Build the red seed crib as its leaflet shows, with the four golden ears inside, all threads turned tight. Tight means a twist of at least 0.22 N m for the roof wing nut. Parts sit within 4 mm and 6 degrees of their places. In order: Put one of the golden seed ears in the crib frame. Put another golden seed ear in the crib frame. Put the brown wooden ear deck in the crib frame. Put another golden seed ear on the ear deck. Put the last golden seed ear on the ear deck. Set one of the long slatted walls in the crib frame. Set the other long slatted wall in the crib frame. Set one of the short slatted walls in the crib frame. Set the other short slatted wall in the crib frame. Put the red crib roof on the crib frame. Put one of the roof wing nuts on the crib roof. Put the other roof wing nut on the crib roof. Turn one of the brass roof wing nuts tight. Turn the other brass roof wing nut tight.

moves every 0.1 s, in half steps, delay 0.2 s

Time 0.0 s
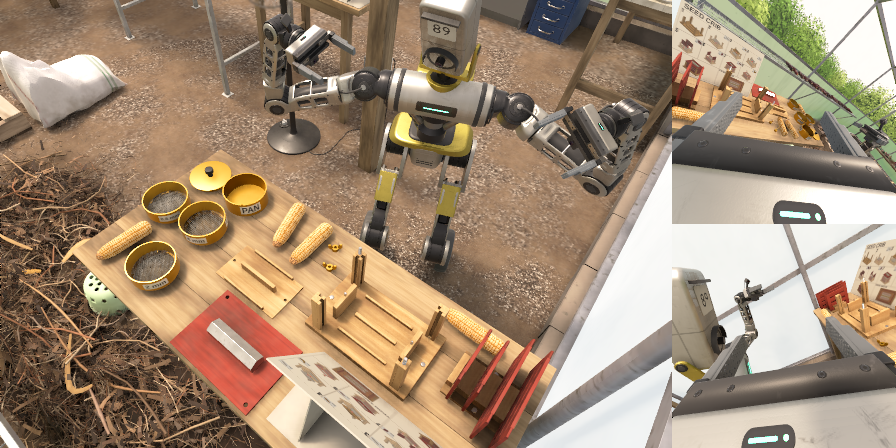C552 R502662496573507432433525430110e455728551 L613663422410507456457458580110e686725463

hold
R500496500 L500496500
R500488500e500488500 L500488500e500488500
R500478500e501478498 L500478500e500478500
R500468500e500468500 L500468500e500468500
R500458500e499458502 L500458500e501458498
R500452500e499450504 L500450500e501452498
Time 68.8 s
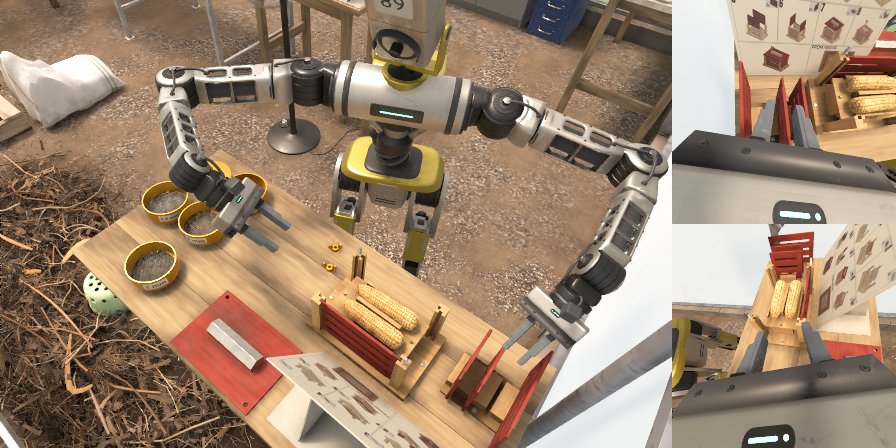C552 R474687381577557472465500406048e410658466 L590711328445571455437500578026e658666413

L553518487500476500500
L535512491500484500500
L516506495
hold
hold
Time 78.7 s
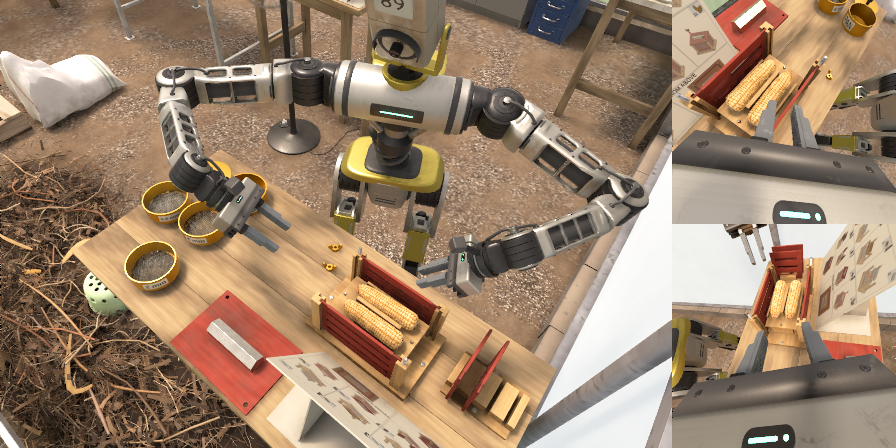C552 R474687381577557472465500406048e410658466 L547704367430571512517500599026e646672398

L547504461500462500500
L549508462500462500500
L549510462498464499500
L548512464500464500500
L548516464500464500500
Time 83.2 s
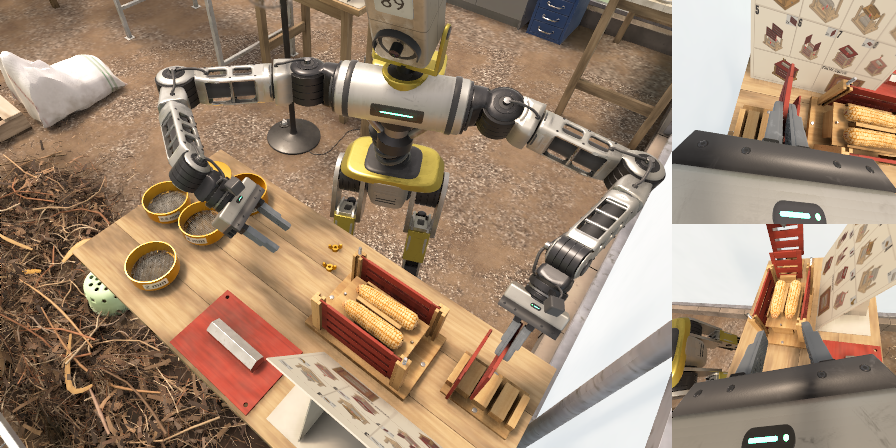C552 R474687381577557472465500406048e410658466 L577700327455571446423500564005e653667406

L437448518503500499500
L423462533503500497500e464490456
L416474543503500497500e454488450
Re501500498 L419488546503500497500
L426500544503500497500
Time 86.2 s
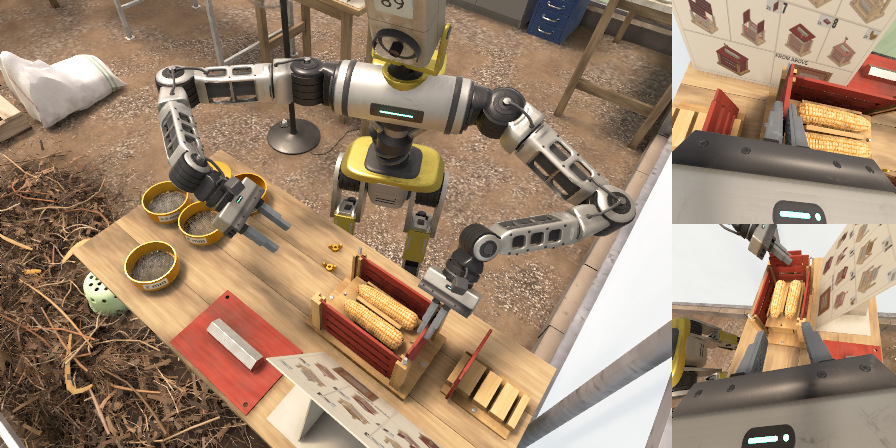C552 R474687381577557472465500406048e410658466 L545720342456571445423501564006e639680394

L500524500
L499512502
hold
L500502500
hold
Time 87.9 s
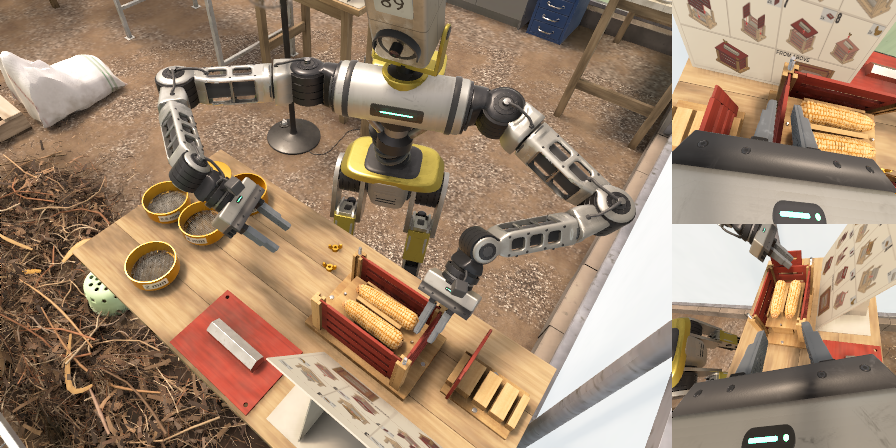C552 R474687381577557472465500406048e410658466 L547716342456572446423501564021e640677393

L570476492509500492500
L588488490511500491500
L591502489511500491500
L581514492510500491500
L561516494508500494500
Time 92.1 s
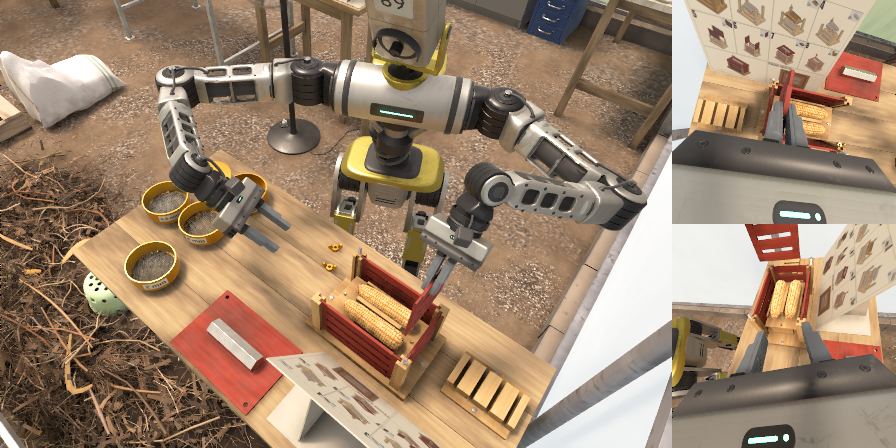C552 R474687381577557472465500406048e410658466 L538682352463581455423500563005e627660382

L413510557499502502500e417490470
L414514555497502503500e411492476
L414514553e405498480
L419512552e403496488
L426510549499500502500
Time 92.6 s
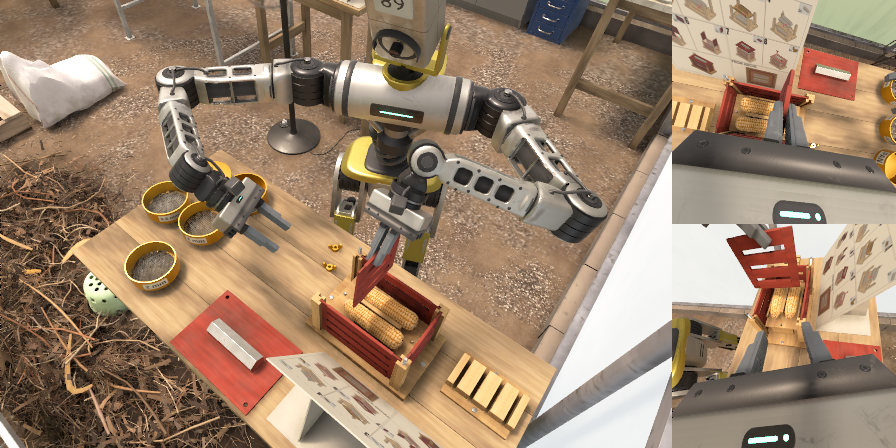C552 R474687381577557472465500406048e410658466 L514684368462580453423500564005e602658374

L446502534
L465500522
L483500511
hold
hold
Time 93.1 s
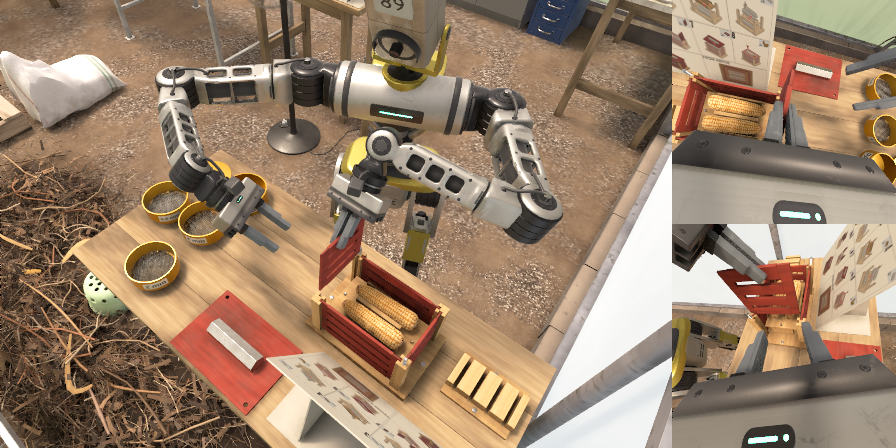C552 R474687381577557472465500406048e410658466 L500685376461579453423500564005e586657373

hold
L500514500
L500530500
L503532503
L506528506
L506524506
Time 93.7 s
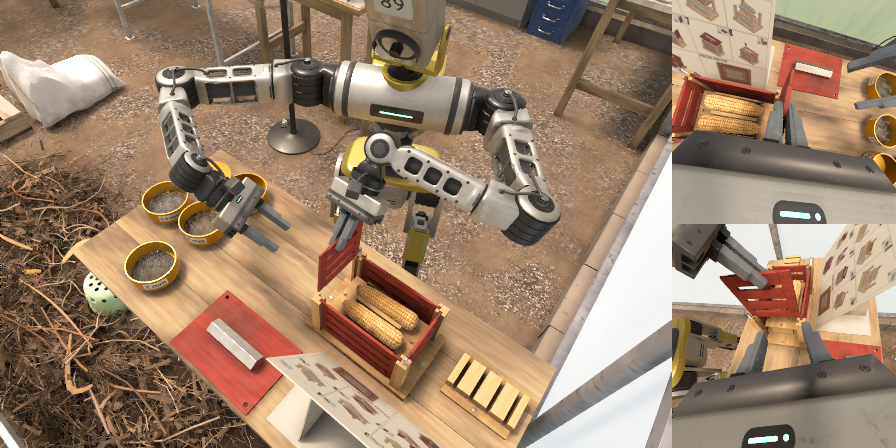C552 R474687381577557472465500406048e410658466 L501690376461579453423500564005e587660373

L506522506
L504514506
hold
hold
L498516495506500494500
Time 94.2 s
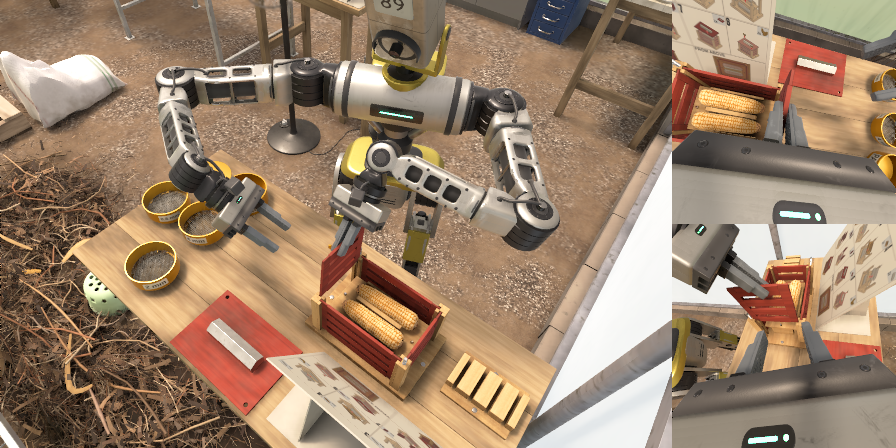C552 R474687381577557472465500406048e410658466 L502695378460578452423500564005e588662373

L491532489512498489500
L492558491
L498578495503500497500
L499586497
L500584500
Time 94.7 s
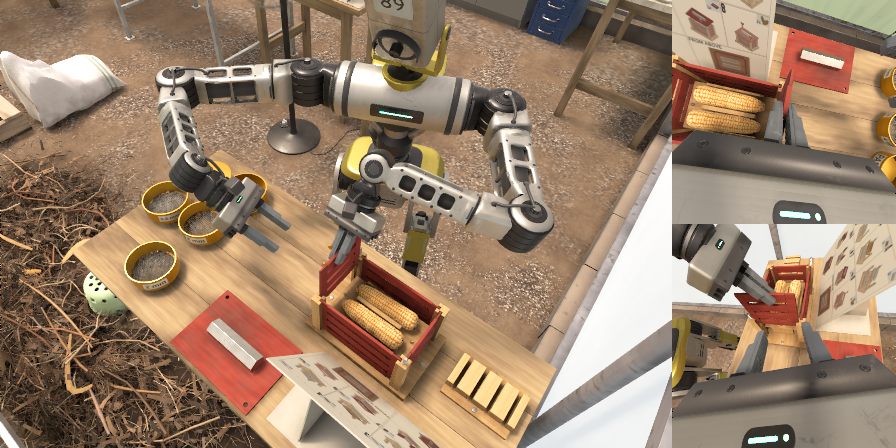C552 R474687381577557472465500406048e410658466 L500704376465583456422500563005e587668374

L500568500
L502550501
L502534501
L500524500e499504502
hold
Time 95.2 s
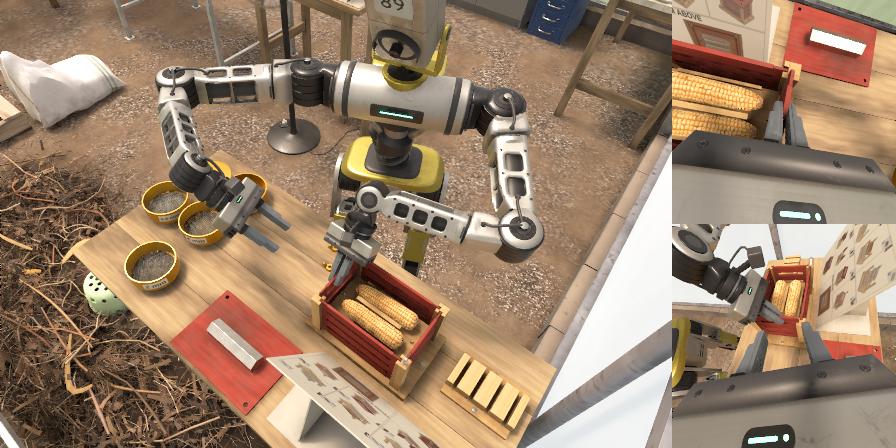C552 R474687381577557472465500406048e410658466 L500723376465583456423500563005e588678375

L500502500
hold
hold
L500500500500500500516
hold
hold
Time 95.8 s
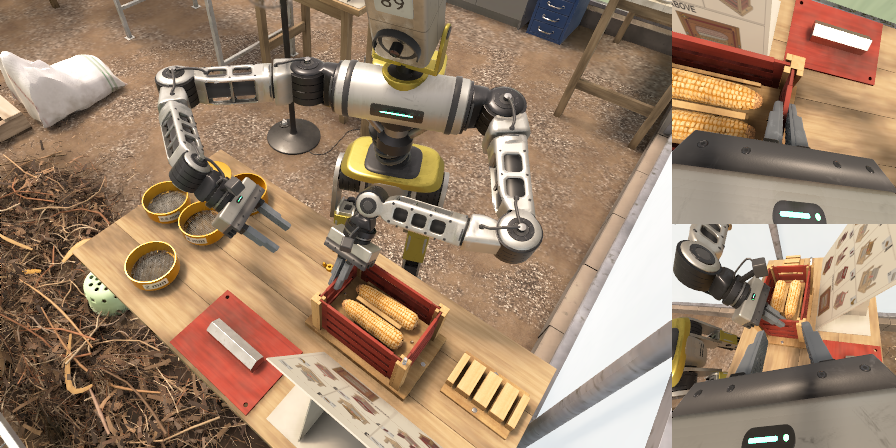C552 R474687381577557472465500406048e410658466 L500725376465583456423500563005e588677375

hold
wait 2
R487518494502504501500 L500480500
R472538484501508503500 L500456500500502500500
R456560474502510505500 L503440497497508501500
R445574469502512507514 L511432493494516504500
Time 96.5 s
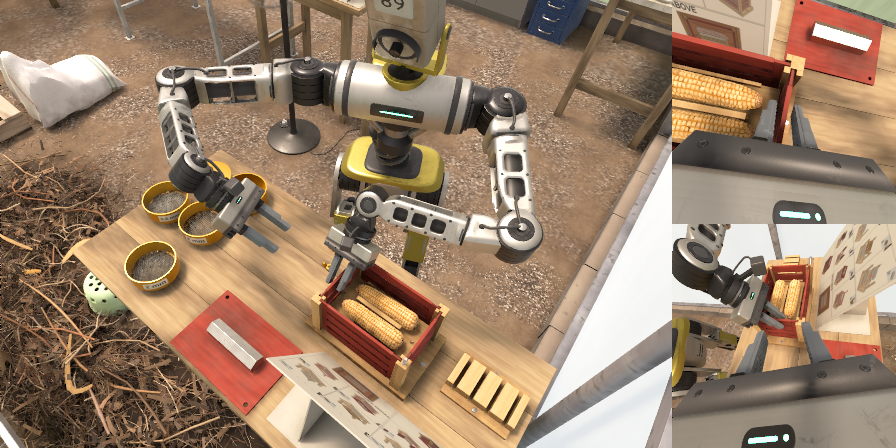C552 R472690380576558470463500407048e410659466 L500722376465583456423500563021e588675375

R442582465502514507500 L529428484494522506500
R438586464504516508500e503514484 L546428478493528508500
R438586466504516508500e505512474 L562436473492530510500
R438584466504516508500 L576446471492532510500
R438584466504516508500 L583454473494534511500
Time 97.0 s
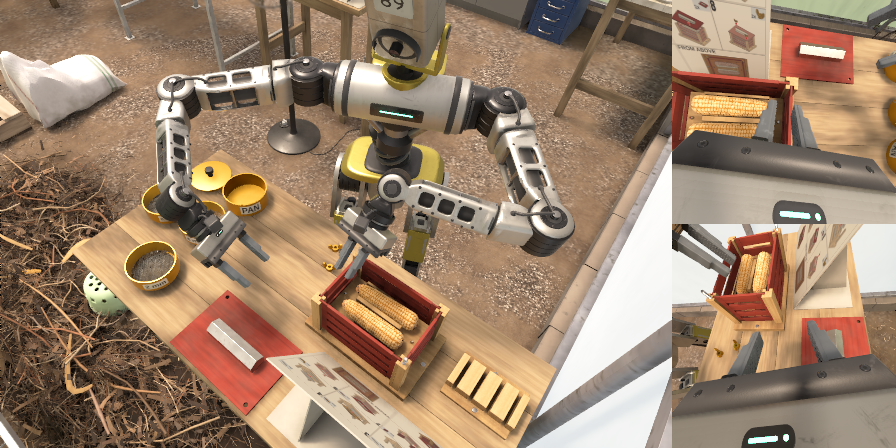C552 R456712371568563463452500412062e411663461 L508703372452578460437500577021e607666375

R438584466504516508500 L589462475494532511500
R441580467504514508500 L592474479494532511500e624488576
R447572469504514506500 L595480482494534511500
R459554478502512505500 L598482485496534511500
R473536486 L599486488496532511500
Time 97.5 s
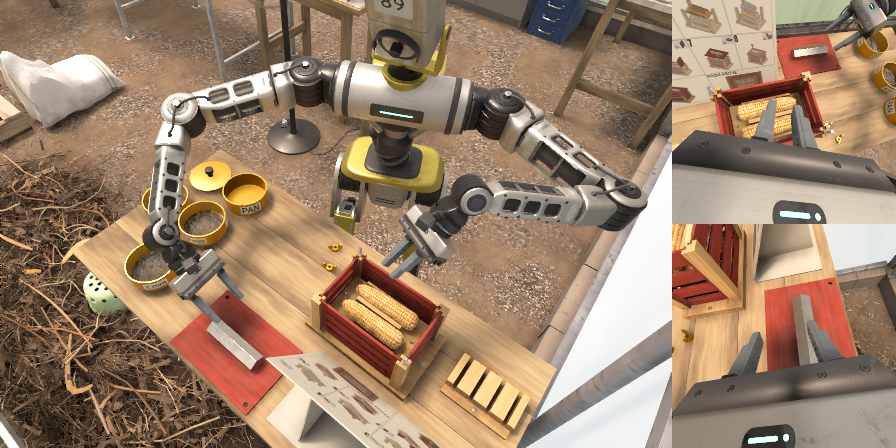C552 R439734362558569457440500420062e414671452 L532692365433570474464500593021e642663393

R487516494501504503500 L599488489498532512500
L598490491498534512500
L593490494498532512500
L584490495498528512500
L561492495500518506500
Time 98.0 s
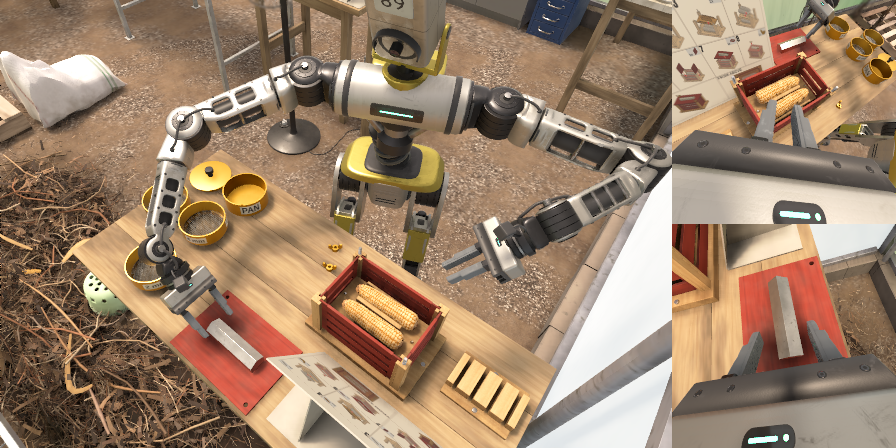C552 R434741359555571455436500423062e416674449 L560689361421561494493500600021e658662414

L540494495
L518498498500502500500
L504500499
hold
hold
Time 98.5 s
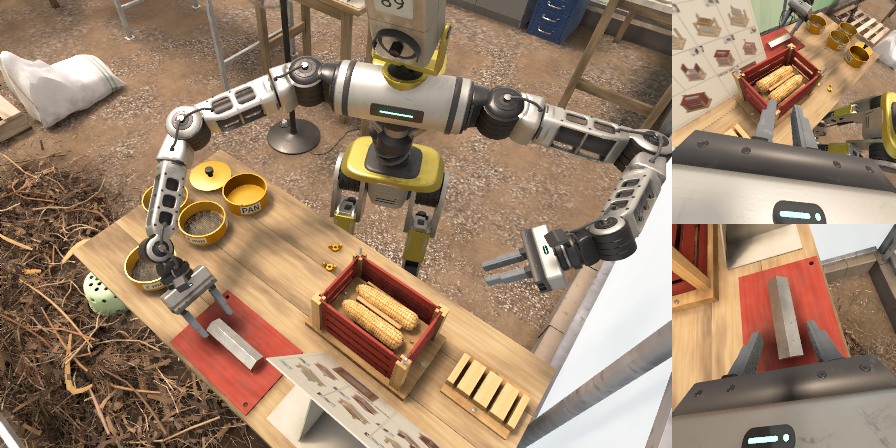C552 R434741359554571455436500423062e416674449 L572687360418557503503500600021e660661417

R509512492
R518524485
R524532479
R527534476
R529534478
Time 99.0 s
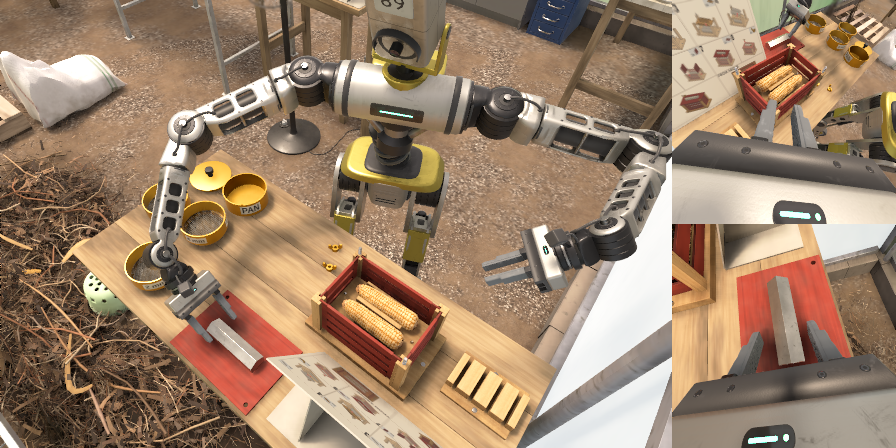C552 R437746356554571455436500423062e418676446 L572687360418557503504500600021e660661417

R524530479
R518524483
R512518489
R506510496
hold
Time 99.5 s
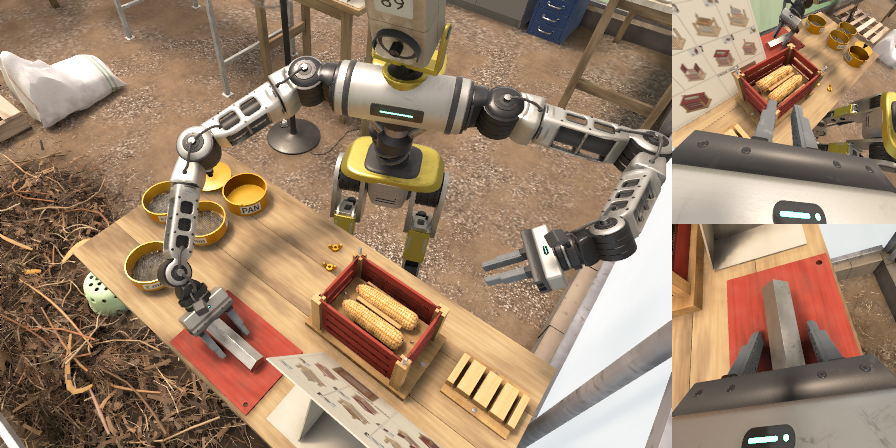C552 R443753351555571455436500423062e422681440 L572687360418557503504500600021e660661417

hold
R500500500500500500460
R500500500500500500460
R500500500500500500460
R500498500500500500490
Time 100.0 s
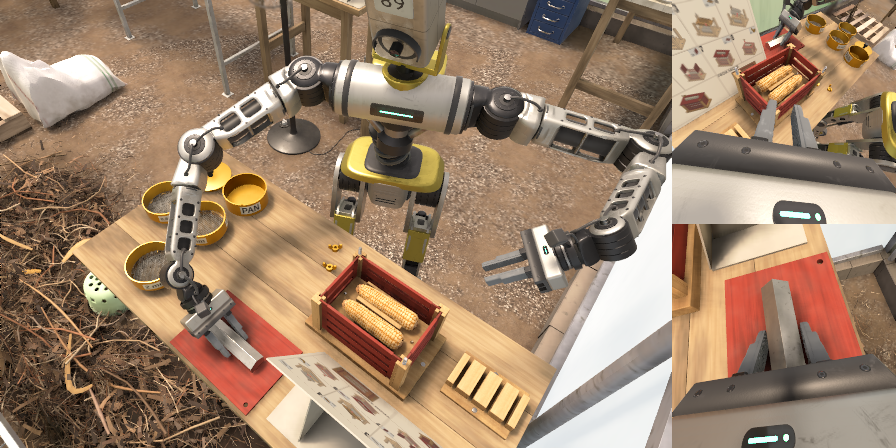C552 R444754351555571455436500423039e423682439 L572687360418557503504500600021e660661417

R500498500500500500490
R500498500500500500490
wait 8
R499474502
R499448502
R499422502
R502404507
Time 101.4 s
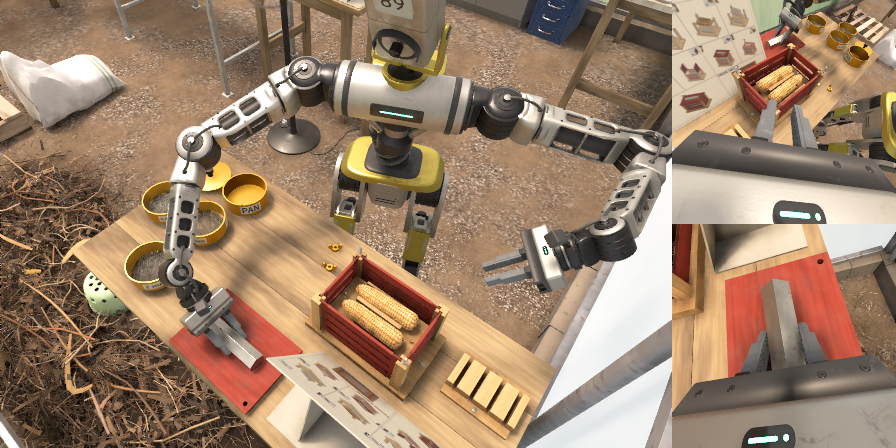C552 R444748351554571455436500423040e421678441 L572687360418557503504500600021e660661417

R506394515e473438531
R511394525
R519398536
R529406546
R544418551
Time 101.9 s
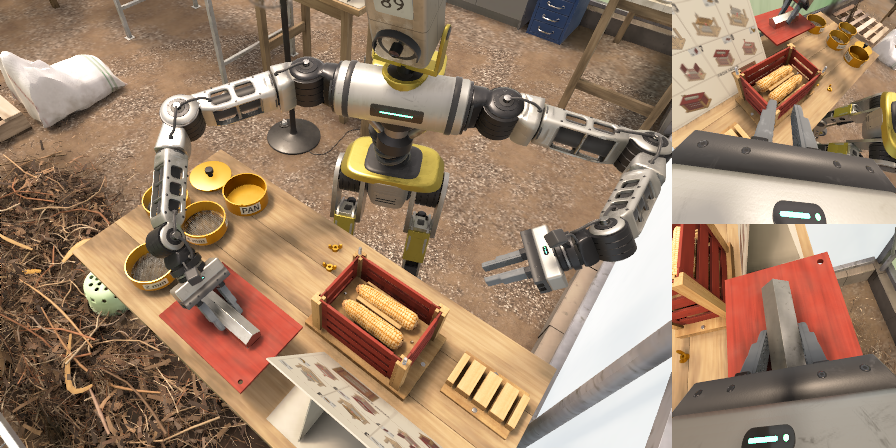C552 R446720357554571455436500423040e414663451 L572687360418557503504500600021e660661417

R560432554
R578446550
R589456541
R598464527e502478494
R603472514e508474469
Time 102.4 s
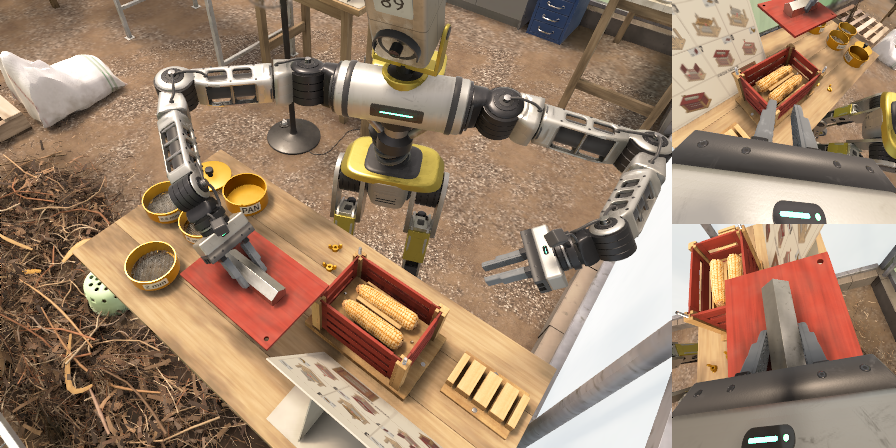C552 R464703370554571455436500423040e411656463 L572687360418557503504500600021e660661417

R607482503e516476446
R608488493e523474432
R608496486e530468424
R608504482
R605512477
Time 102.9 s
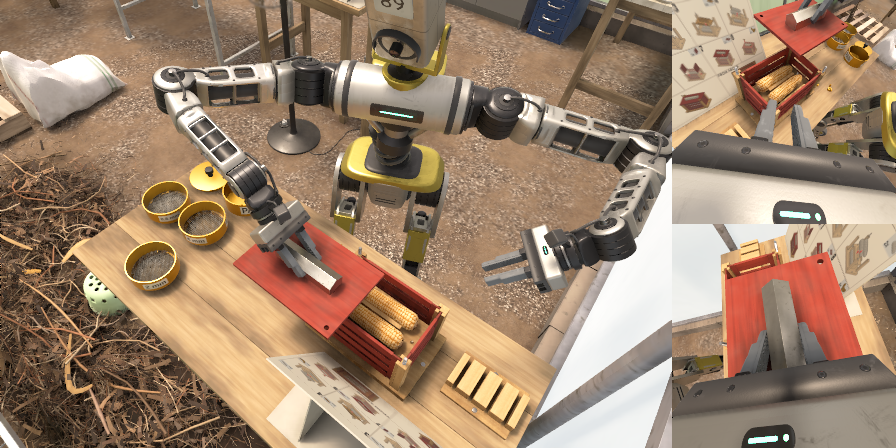C552 R494699370554571455436500423040e416648447 L572687360418557503504500600021e660661417

R600520473
R592526472
R583528473e560504430
R562524481
R536518487
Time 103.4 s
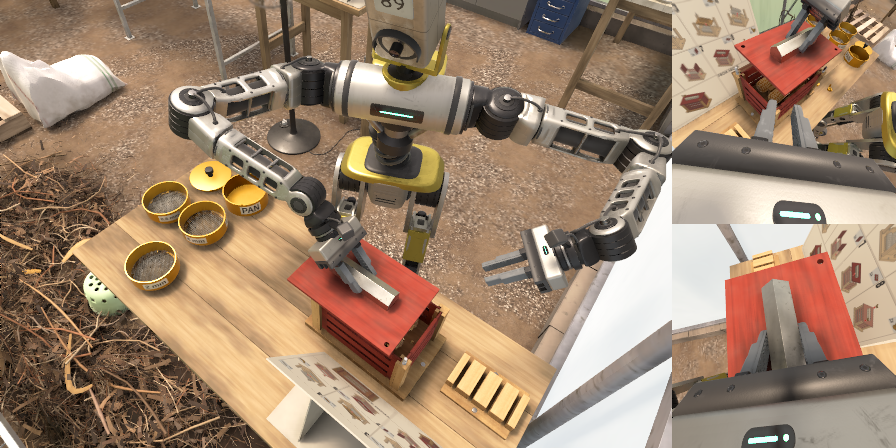C552 R521704363555571455436500423040e432646424 L572687360418557503504500600021e660661417

R515508493
R503502497
hold
hold
hold
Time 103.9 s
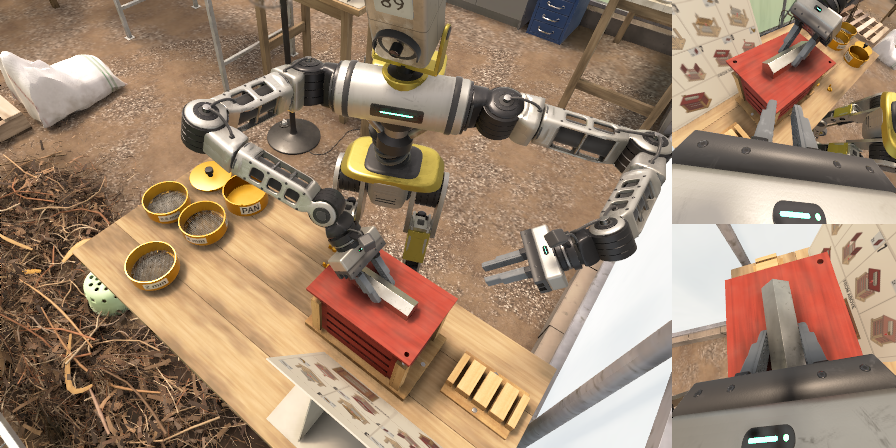C552 R526707361555571455436500423040e436648420 L572687360418557503504500600021e660661417

hold
R498500499
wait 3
R500510500
R503520499
R503526499
R500524500
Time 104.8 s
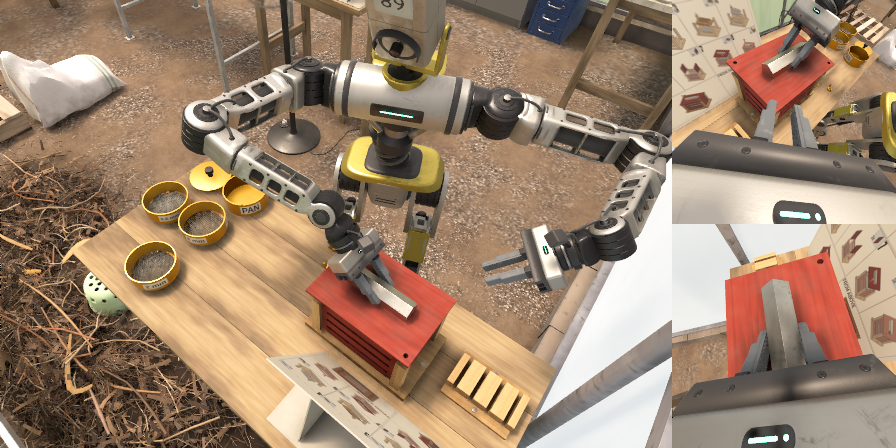C552 R526710361555571455436500423040e436649419 L572687360418557503504500600021e660661417

R499524502
R500524500
R502514501
R500504500
hold
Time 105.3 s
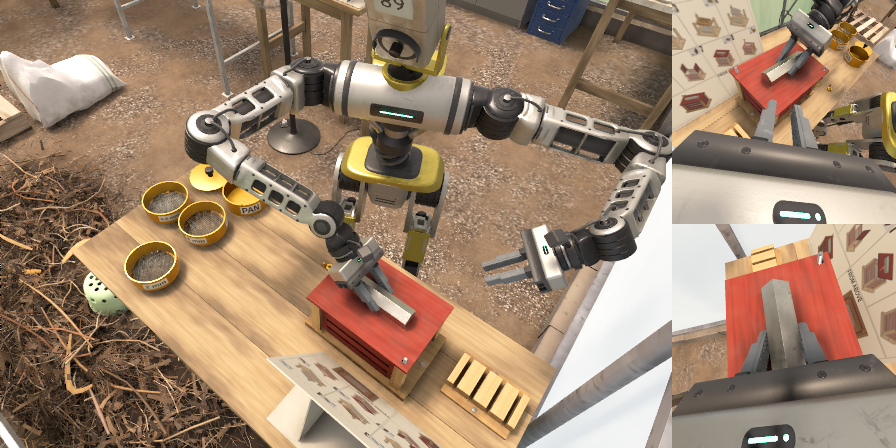C552 R526716361555571455436500423040e436654419 L572687360418557503504500600021e660661417

hold
R500502500500500500516
hold
hold
hold
hold
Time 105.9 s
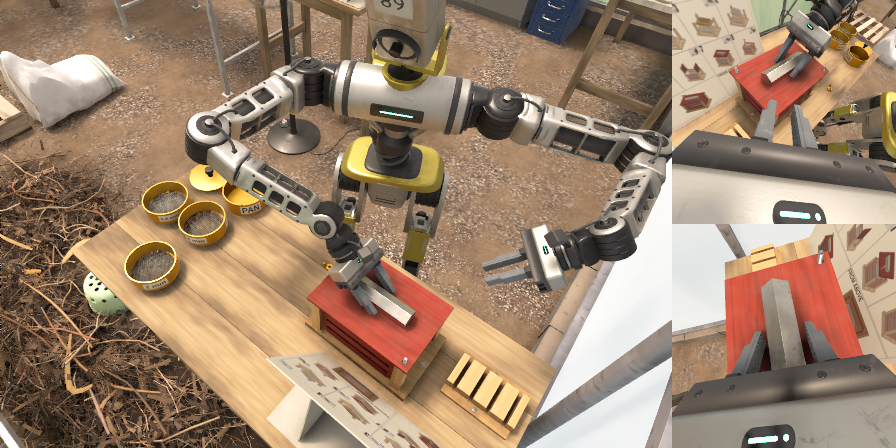C552 R526716361555571455436500423056e436654419 L572687360418557503504500600021e660661417

hold
R500480500e502480501
R499460502e501466504 L497500501
R497452501 L482506511500502494500
R492452499 L459510520500502487500
R475446498 L435516529500504483500
R456444500500502500500 L419522538499506478500
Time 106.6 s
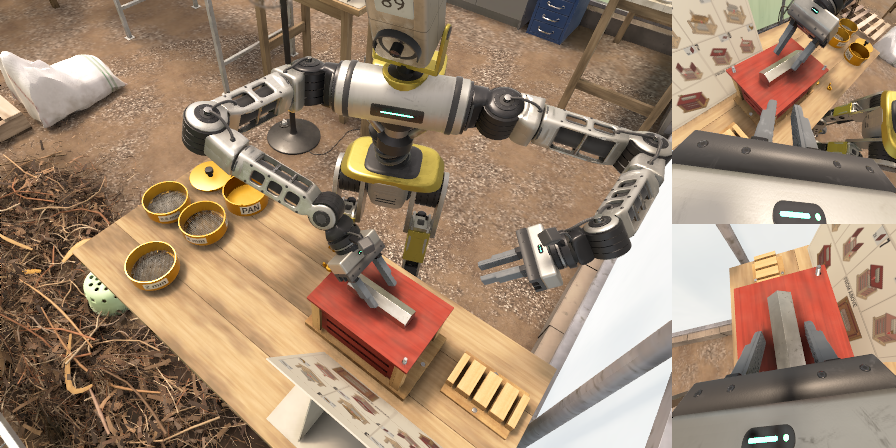C552 R525706361555571455436500423056e435647420 L568688363421561504504500600021e659662415

R434446501500504500500 L412524546498508474500e459502433
R418454499500504500500 L411524550496508473518e446496424
R407470500500504500500 L412524552496506473500
R403486500 L416524554498506474500
R403500500500504500500e458518562 L417522556498506474500
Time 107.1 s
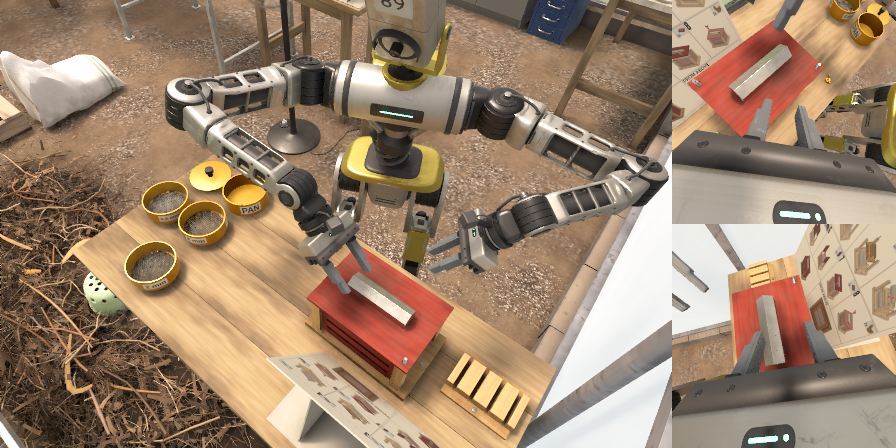C552 R506694361553570453434500425056e424644434 L544695375438578507511500599039e645663396

R403512500e466520556 L419522559496506473500
R402518502500504500500 L420526559496506473500
R403520500 L420530559496506473500
R409518501500504500500 L423536558496506475500
R420514500 L427544558494508475500
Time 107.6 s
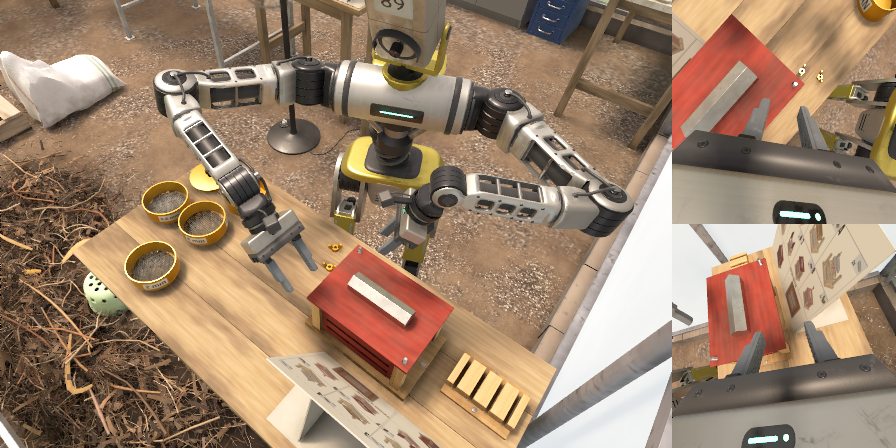C552 R479696361552570451431500427056e414651450 L522702392461592507518500598039e614659377

R441508501 L434556551494508475500
R462504500 L438568544494506475500
R484502499499502502500 L447580537496506475500
R494500498 L456588529496508475500
L466590518493508477500
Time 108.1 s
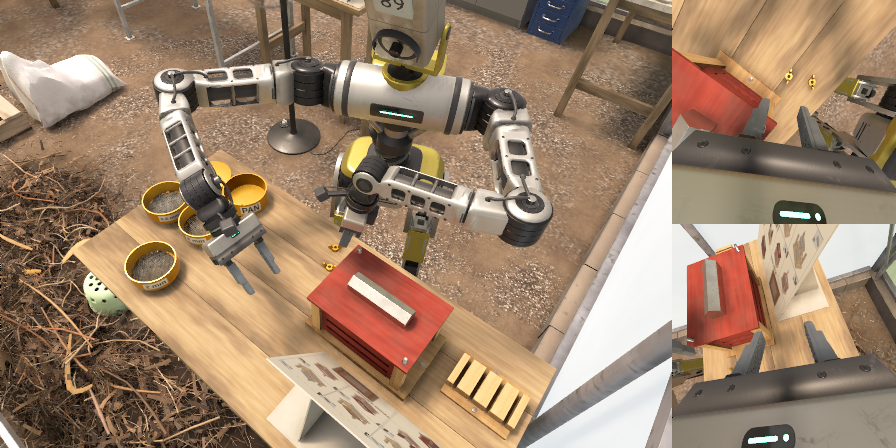C552 R465698362551570450430500429056e412654457 L504719405485599504524500597039e578661374

R500500500 L476584509494506481500
L485564506497504490500
L490542503499502497500
L496520501
hold
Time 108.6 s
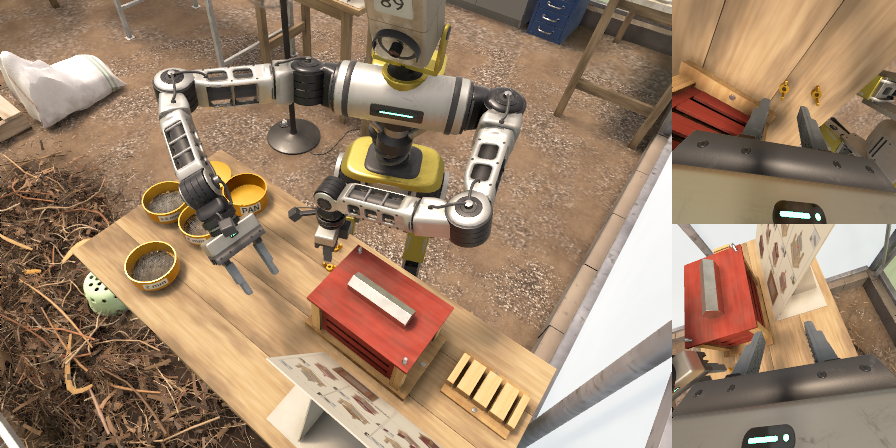C552 R464698362550570450430500429056e412654457 L498739408500600500529500596039e562669380

L500500500
hold
L500502500
L500516500
L500532500
L500542500
L500550500
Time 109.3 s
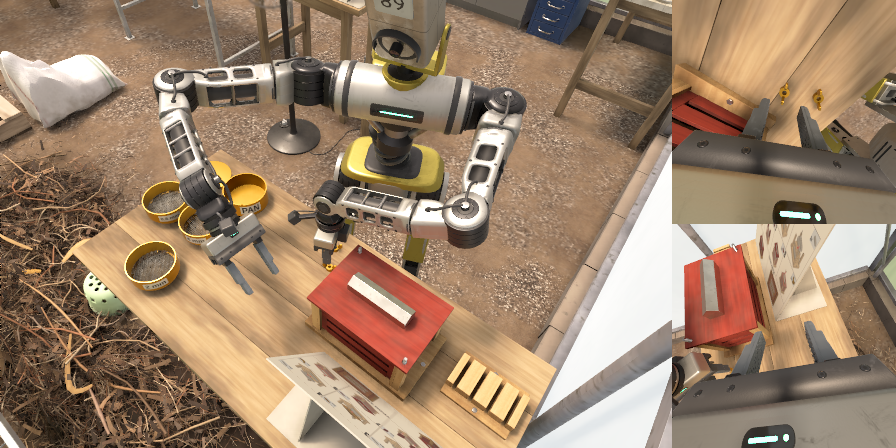C552 R465698362550570450430500429056e412654457 L498743408500600500529500596039e562672380

L498550499
L500544500
L500534500
L500524500
L500512500
